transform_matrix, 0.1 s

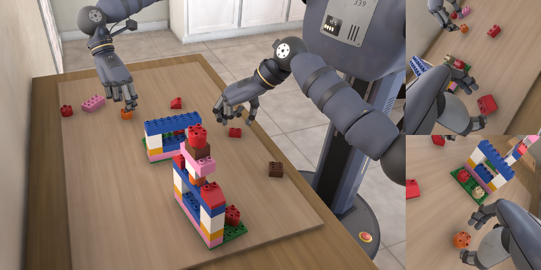R 594 -297 59, 0 0 -100, 1 100 0, 43, tips 15 17 125, 24 76 126, 7 76 125, -10 40 66, -22 39 60. L 400 -57 59, 0 0 -100, -72 69 0, 44, tips 15 -17 124, 23 -76 125, 6 -76 125, -10 -40 66, -21 -39 59. Base. Camera 902 474 576, -47 -63 -62, -81 59 1
right matrix: -1.000 0.009 -0.002 0.594 0.009 1.000 -0.002 -0.297 0.002 -0.002 -1.000 0.059; gripper: 0.043; thumb: 0.015 0.017 0.125; index: 0.024 0.076 0.126; middle: 0.007 0.076 0.125; ring: -0.010 0.040 0.066; little: -0.022 0.039 0.060
left matrix: -0.693 -0.721 -0.004 0.400 -0.721 0.693 0.003 -0.057 0.001 0.005 -1.000 0.059; gripper: 0.044; thumb: 0.015 -0.017 0.124; index: 0.023 -0.076 0.125; middle: 0.006 -0.076 0.125; ring: -0.010 -0.040 0.066; little: -0.021 -0.039 0.059
base: 0.000 0.000 0.000

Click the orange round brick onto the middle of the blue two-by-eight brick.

right matrix: -1.000 0.009 -0.002 0.594 0.009 1.000 -0.003 -0.296 0.002 -0.003 -1.000 0.052; gripper: 0.044; index: 0.023 0.077 0.125; little: -0.021 0.039 0.060
left thumb: 0.015 -0.018 0.124; index: 0.023 -0.077 0.125
